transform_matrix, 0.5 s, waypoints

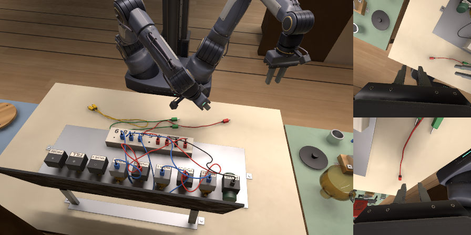R 357 201 112, -38 43 -82, -76 -65 1, 31. L 316 444 246, 3 0 -100, 36 -93 1, 31. Base. Camera 1043 158 797, -65 -7 -75, -14 99 3
right matrix: 0.527 -0.760 -0.380 0.357 -0.629 -0.650 0.427 0.201 -0.571 0.014 -0.821 0.112; gripper: 0.031
left matrix: 0.932 0.360 0.034 0.316 0.360 -0.933 0.002 0.444 0.032 0.011 -0.999 0.246; gripper: 0.031
base: 0.000 0.000 0.000

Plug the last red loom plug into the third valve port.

right matrix: 0.316 -0.895 -0.315 0.347 -0.634 -0.446 0.631 0.302 -0.706 0.000 -0.709 0.063
left matrix: 0.923 0.385 -0.003 0.305 0.385 -0.923 -0.006 0.468 -0.005 0.004 -1.000 0.250
